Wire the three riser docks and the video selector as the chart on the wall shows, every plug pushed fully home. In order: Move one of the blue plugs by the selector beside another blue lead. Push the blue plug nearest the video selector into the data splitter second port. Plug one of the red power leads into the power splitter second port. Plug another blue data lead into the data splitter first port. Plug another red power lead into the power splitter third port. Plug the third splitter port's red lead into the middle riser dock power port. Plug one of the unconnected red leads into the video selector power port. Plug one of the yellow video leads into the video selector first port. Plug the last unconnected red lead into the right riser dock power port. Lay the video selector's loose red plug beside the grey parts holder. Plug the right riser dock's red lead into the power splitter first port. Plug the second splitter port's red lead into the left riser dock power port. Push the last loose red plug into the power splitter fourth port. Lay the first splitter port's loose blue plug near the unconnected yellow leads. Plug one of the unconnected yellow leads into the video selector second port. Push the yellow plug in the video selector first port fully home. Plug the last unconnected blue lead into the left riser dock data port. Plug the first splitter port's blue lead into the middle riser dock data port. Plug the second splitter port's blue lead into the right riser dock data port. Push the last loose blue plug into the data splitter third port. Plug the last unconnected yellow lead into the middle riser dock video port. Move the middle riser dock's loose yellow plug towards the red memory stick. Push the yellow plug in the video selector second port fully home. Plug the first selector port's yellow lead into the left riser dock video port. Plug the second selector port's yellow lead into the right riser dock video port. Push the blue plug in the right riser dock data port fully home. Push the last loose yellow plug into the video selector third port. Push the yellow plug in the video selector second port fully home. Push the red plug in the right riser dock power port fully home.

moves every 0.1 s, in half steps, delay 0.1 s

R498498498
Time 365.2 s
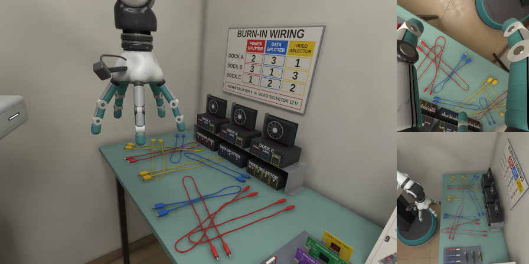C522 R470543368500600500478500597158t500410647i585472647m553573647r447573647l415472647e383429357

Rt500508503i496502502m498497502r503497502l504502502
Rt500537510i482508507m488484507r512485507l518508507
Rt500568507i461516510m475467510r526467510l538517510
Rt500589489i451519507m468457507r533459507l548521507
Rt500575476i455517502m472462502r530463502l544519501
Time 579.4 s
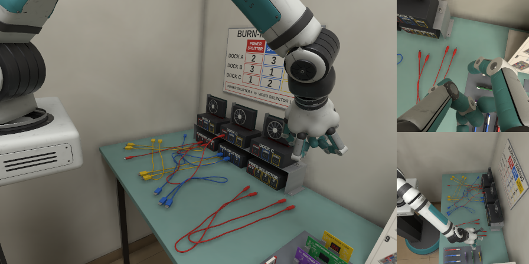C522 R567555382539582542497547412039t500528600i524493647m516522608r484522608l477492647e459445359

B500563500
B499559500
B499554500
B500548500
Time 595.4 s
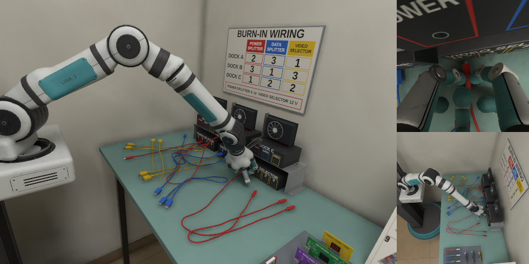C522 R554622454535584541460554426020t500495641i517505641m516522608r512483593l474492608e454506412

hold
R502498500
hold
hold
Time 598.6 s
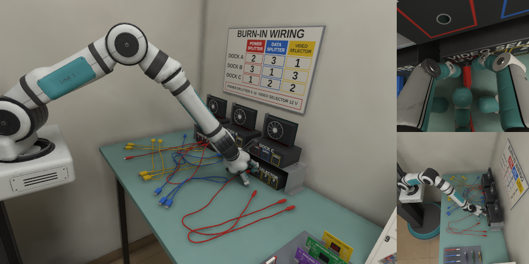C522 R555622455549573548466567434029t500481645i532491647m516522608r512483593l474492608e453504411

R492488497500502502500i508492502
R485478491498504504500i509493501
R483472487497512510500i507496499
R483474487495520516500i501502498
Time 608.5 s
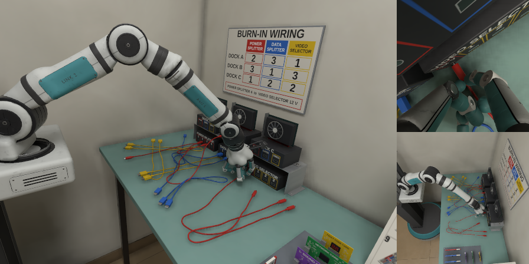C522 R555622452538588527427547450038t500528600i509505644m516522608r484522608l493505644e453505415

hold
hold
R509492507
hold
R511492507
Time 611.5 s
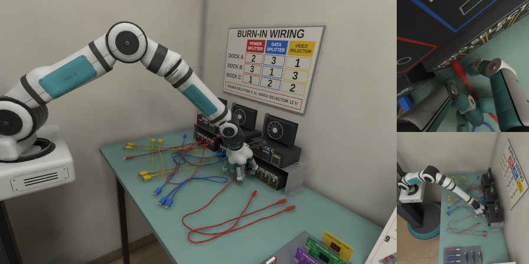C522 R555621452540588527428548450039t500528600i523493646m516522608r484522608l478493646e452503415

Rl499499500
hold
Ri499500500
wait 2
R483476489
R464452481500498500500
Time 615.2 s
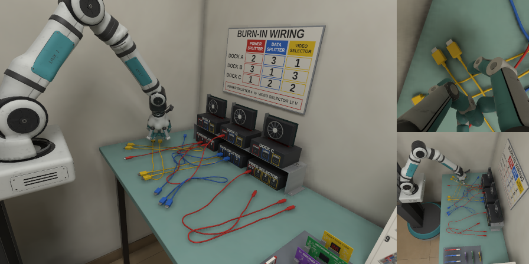C522 R458612515496591542507542410039t500528600i523493647m516522608r484522608l477493647e415481436

hold
hold
R495512512
R492528529
R493536533
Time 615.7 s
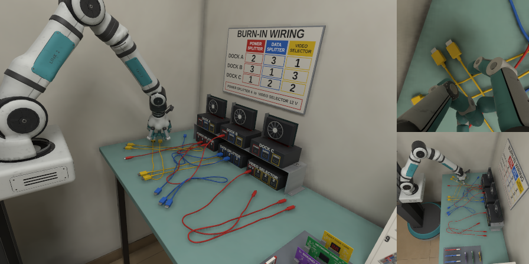C522 R458614518496591542507542409038t500528600i523493647m516522608r484522608l477493647e416483439

R492534529
R493530517502498500500
R498526504
R502518498
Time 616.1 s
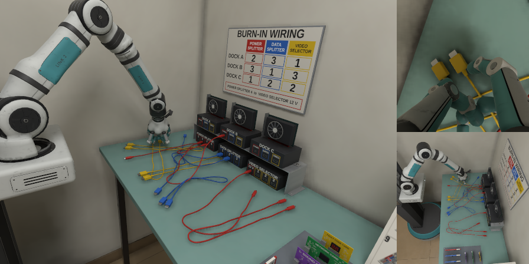C522 R456622523496591542508542410039t500528600i523493647m516522608r484522608l477493647e418488445

R500510496
R500504496
hold
R498498498
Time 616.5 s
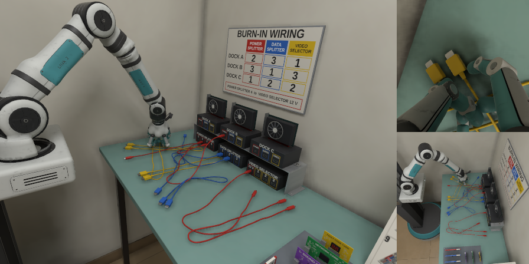C522 R457625523496591542508542410039t500528600i523492647m516522608r484522608l477492646e419489445

R496498500i501500500
R497498508
R499498516
R503496510
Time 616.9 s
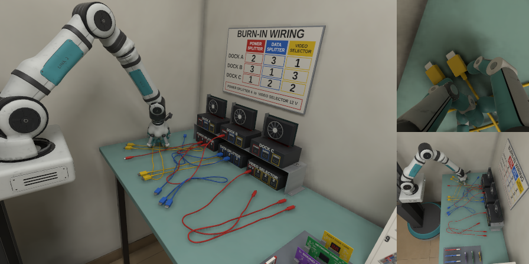C522 R456625524496591542508542410038t500528600i523493647m516522608r484522608l477493646e419490446

R506496500l499499501
Rl498498501
R502498496l499499500
hold
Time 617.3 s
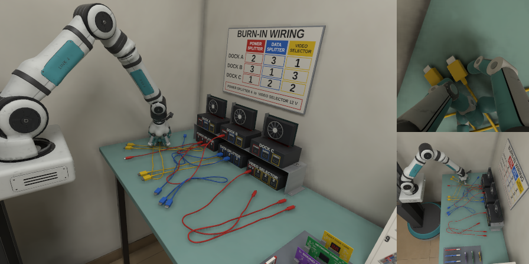C522 R457624525496591542508542410039t500528600i524492647m516522608r484522608l476492647e419490446

Rl501501500
Ri491503500l509503500
Ri486505495l514505495
Ri484505493l517506492
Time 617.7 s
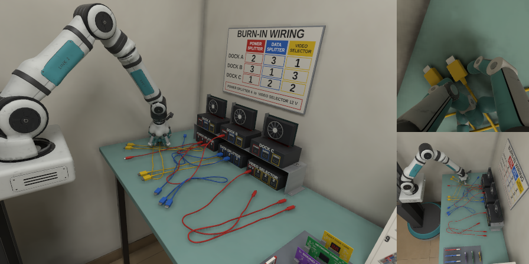C522 R457624525496591542508542410038t500528600i520494647m516522608r484522608l480493647e419490446

Ri482505489l518506489
Ri481504488l518504488
Ri482502489l518503489
Rl518501489
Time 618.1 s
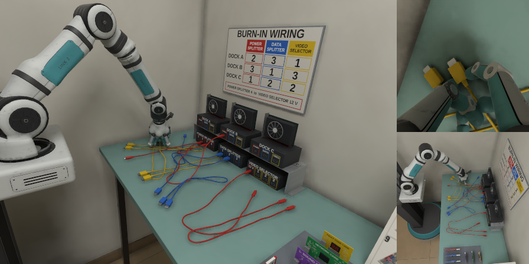C522 R457624525496591542508542410039t500528600i516498645m516522608r484522608l484498644e419490446

hold
hold
hold
R500488496
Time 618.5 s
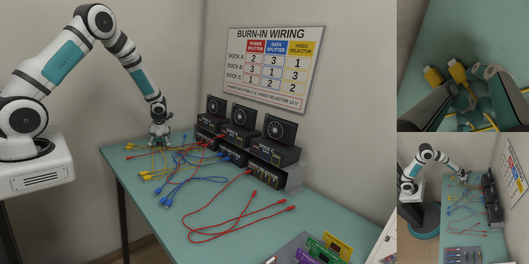C522 R457624525496591542508542410038t500528600i516498645m516522608r484522608l484498644e419490446

R500476496
R500462498
R500454498
R500468498
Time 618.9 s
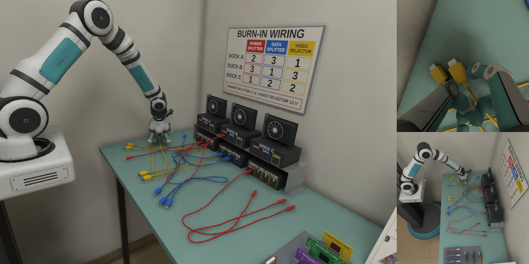C522 R457617525496591542508542410039t500528600i516498645m516522608r484522608l484498644e417486443

hold
R500498498
hold
R500492496500502500500
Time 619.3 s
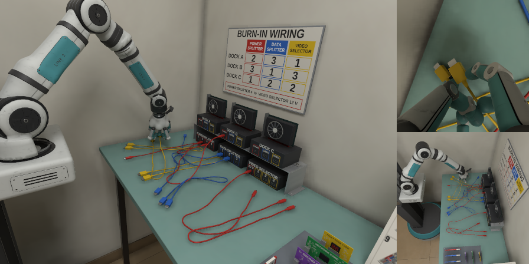C522 R457616525496591542508542410038t500528601i516498645m516522608r484522608l484498644e416486443

R501472492500508500500
R505452482500514500500
R520452448502522500500
R537464413504530500500
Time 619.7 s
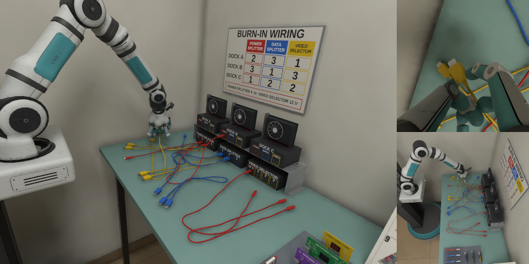C522 R459609520501590543499543410039t500528600i516498645m516522608r484522608l484498644e413480436

R546478396504530500500
R548486394502530500500
R552492396500530500500
R552494398500528500500
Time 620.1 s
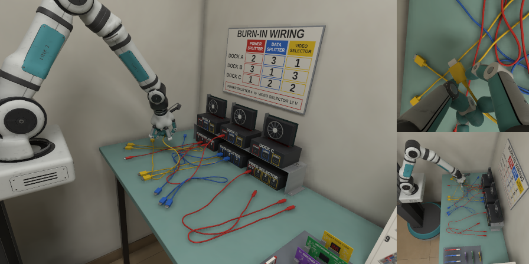C522 R470605497511589544478545413038t500528600i516498645m516522608r484522608l484498644e411474424

R554494399500528498500
R556492399500528498500
R558492399500528500500
R558496401500528500500
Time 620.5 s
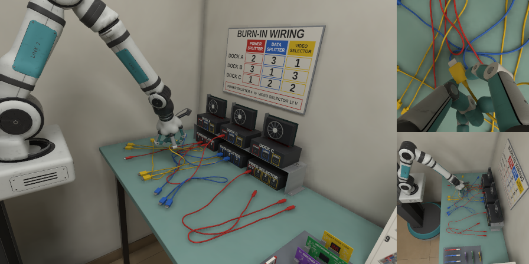C522 R483604475520589541460546420039t500528600i516498645m516522608r484522608l484498644e412472415

R560496403500528500500
R563496405498528500500
R567498408498528498500
R571502412498528498500
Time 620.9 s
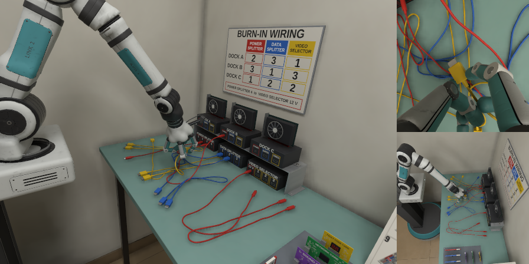C522 R497603454528589536444546431039t500528600i516498645m516522608r484522608l484498644e415472409

R580506417500526500500
R584510425500524500500
R591514435498524498500
R596518446498522498500
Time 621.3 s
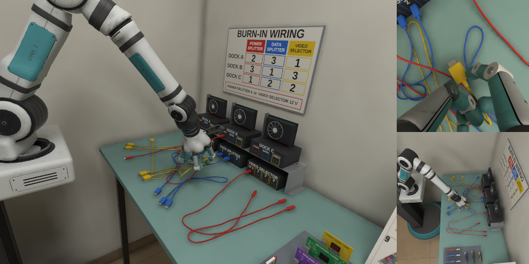C522 R516606438534589530432545442038t500528600i516498645m516522608r484522608l484498644e425476405

R601522460500514498500
R604526472502508496500
R604532498502502496500
R600536522502498496500
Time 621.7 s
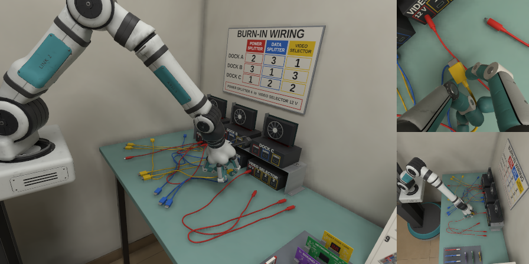C522 R539612432537589528429546447039t500528600i516498644m516522608r484522608l485498644e441488404

R585540539502500496500
R570540545502506496500
R549532538502508496500
R530520528500506498500
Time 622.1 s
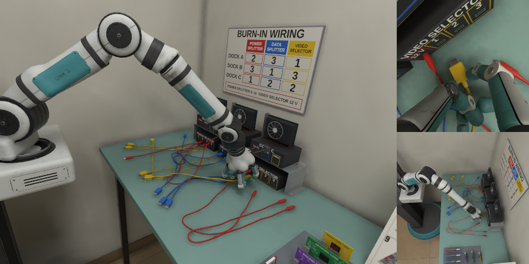C522 R555621439539588528428548450038t500528601i516499644m516522608r484522608l485497644e452502409

R513508515
hold
R500498500502500498500
hold
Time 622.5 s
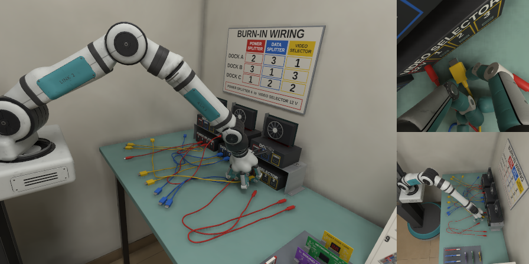C522 R557622441540588527427548451039t500528600i516499644m516522608r484522608l485497644e453504410

R498498500
hold
hold
hold
R498496500
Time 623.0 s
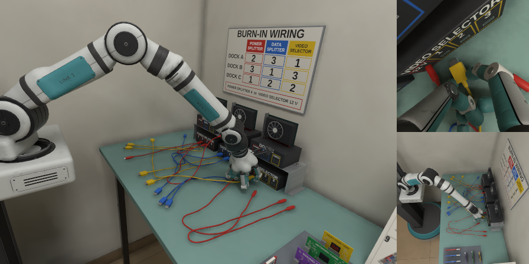C522 R557622442540587527428549451038t500528600i516499644m516522608r484522608l485497644e453504410

hold
hold
hold
hold
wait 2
